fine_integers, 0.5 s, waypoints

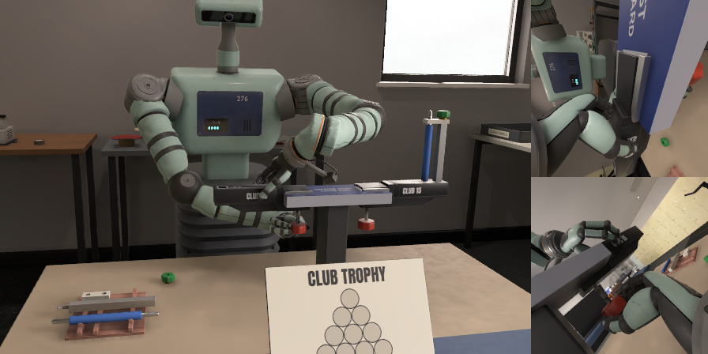R 492 107 134, 93 34 14, 32 -94 14, 37, tips 13 15 105, 17 66 106, 3 63 105. L 494 20 220, 0 -67 -75, 100 -1 0, 34, tips 12 -13 105, 16 -59 105, 4 -60 105. Base. Camera 1562 -180 498, -96 19 -22, 19 98 2
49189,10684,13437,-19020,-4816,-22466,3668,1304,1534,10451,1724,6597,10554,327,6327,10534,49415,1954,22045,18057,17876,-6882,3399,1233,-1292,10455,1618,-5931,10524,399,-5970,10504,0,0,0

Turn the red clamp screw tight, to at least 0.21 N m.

49408,10554,13642,-16302,-7737,-19990,1856,1343,2614,10312,1786,5707,10466,319,5776,10452,49425,2165,22176,17962,18064,-6736,1917,1562,-4775,9265,1690,-3799,9816,432,-4758,10023,-1,0,-1
